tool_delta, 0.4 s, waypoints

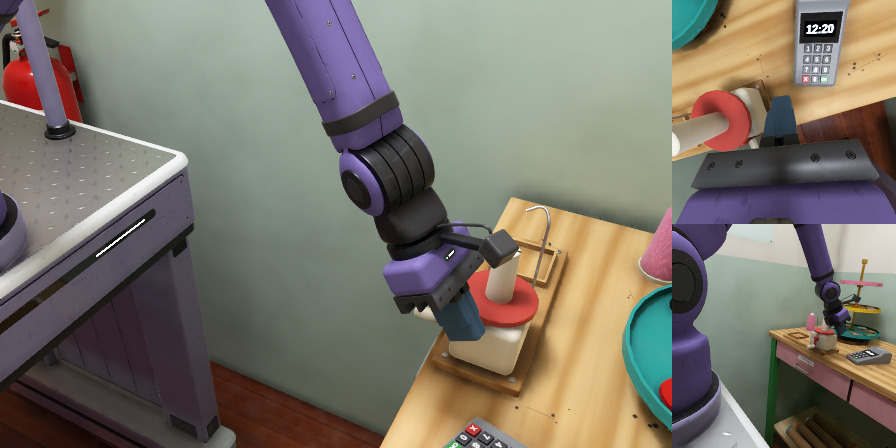R 136 476 468, 45 83 -33, -61 1 -79, 0. Camera 600, 0 59 81, 100 0 0

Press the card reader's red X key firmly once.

R509521552497497502501
